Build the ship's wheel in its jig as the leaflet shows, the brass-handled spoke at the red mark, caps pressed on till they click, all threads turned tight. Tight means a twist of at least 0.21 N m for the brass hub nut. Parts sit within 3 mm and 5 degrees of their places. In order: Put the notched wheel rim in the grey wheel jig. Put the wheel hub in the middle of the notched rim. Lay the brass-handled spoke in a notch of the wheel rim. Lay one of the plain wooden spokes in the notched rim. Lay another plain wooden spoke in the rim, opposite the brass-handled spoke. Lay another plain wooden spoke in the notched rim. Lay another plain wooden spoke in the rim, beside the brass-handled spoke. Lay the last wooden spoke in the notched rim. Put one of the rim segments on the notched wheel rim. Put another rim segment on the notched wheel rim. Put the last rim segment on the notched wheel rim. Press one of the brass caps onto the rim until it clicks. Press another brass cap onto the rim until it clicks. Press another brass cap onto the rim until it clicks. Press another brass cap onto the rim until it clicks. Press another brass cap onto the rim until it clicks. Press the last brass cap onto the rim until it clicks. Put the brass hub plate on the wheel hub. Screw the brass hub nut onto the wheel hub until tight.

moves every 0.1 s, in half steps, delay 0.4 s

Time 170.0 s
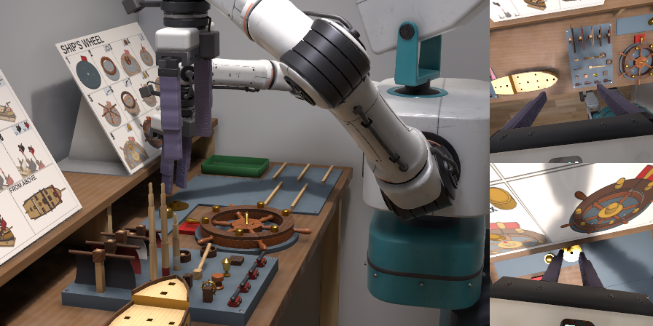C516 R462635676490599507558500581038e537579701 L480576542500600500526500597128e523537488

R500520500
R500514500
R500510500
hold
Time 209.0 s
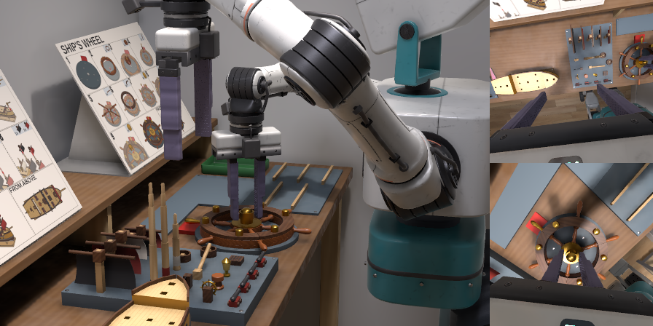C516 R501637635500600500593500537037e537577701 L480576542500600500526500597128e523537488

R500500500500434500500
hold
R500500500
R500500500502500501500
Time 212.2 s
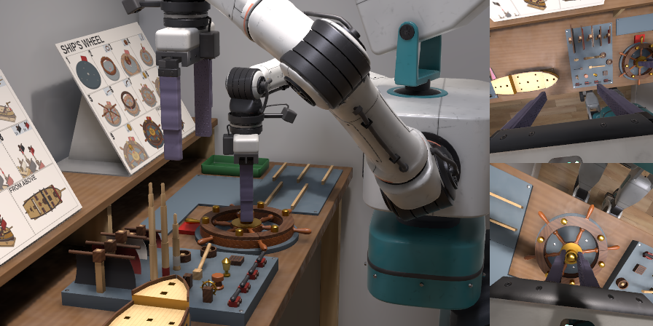C516 R501637635500600499489499401028e539571700 L480576542500600500526500597128e523537488

R499500502502528501500
hold
hold
R499500502500494500500
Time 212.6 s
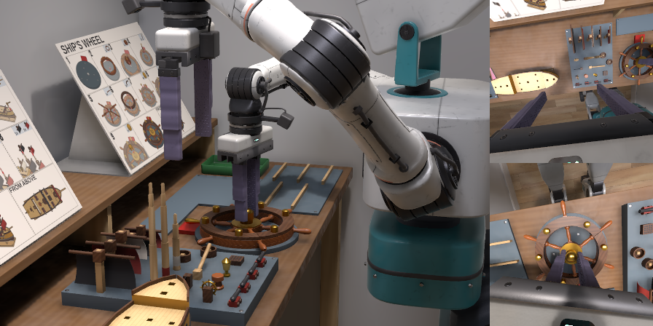C516 R501637635500600500441500419028e539570700 L480576542500600500526500597128e523537488

R499500502500486500517
hold
hold
hold
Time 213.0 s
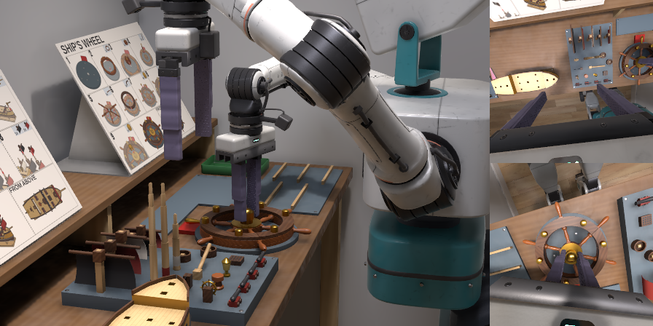C516 R501637635500600500436500423028e539569700 L480576542500600500526500597128e523537488

R500498500500498500525
R501490498
R501478498e504482497
R500458500
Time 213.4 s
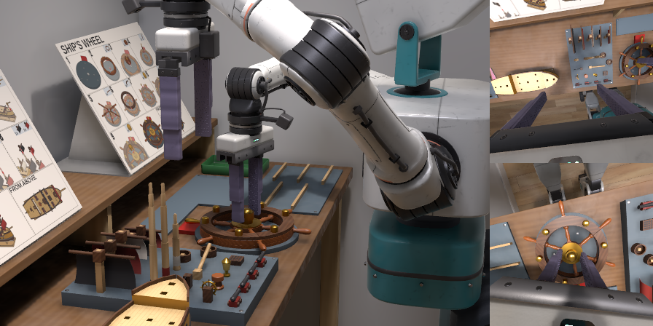C516 R501637635500600500440500420045e539570700 L480576542500600500526500597128e523537488

R500440500
R500424500
R500414500
R500416500
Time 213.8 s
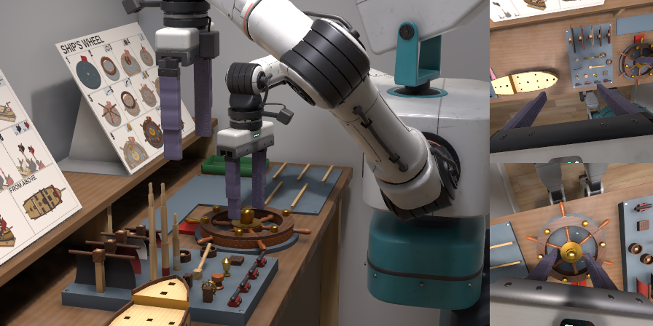C516 R501632635500600500441500419070e540566700 L480576542500600500526500597128e523537488

R500428500
R500448500
R500466500
R500484500
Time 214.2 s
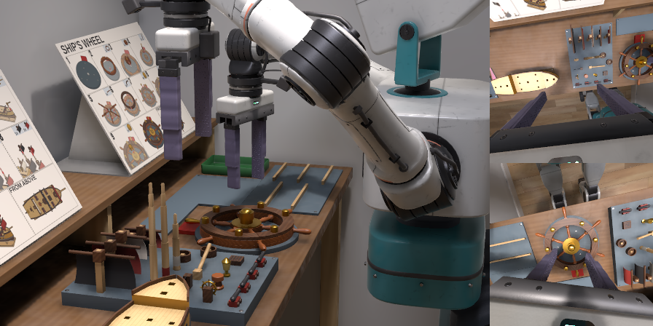C516 R501614635500600500441500419070e541559698 L480576542500600500526500597128e523537488

R500494500
hold
hold
hold
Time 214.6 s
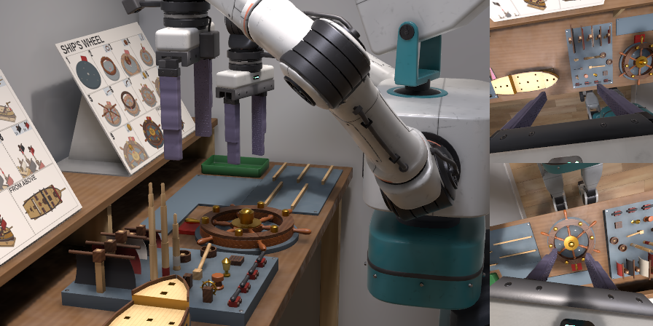C516 R501606635500600500441500419070e542555696 L480576542500600500526500597128e523537488

hold
hold
hold
hold
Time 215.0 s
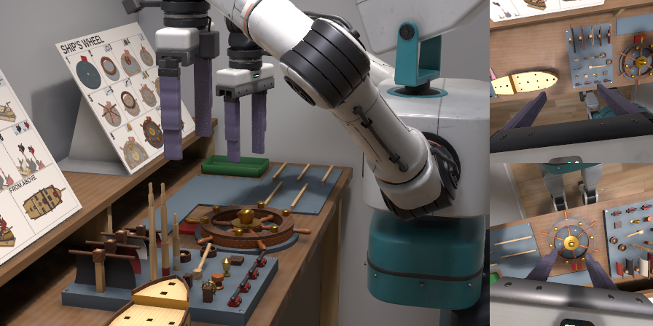C516 R501606635500600500441500419070e542555696 L480576542500600500526500597128e523537488

hold
hold
hold
hold
